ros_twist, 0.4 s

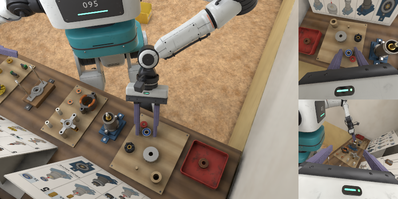R 304 -285 223, 20 91 -36, 98 -17 11, 128. L 496 116 28, 54 -15 -83, -27 -96 0, 48. Camera 842 119 788, -53 3 -85, 14 99 -6

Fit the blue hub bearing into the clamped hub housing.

right_twist: {linear: {x: 0.000, y: 0.000, z: 0.000}, angular: {x: 0.00, y: 0.00, z: 0.00}}
right_gripper: {position: 0.128}
left_twist: {linear: {x: 0.000, y: 0.000, z: -0.001}, angular: {x: 0.00, y: 0.00, z: -0.01}}
left_gripper: {position: 0.008}
